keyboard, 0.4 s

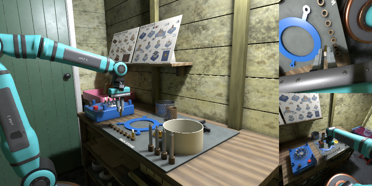R -117 269 970, 0 100 -1, -88 0 -48, 11. Camera 391, -1 18 98, 100 4 0

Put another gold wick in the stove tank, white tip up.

> a34 r9 w86 q2 x3
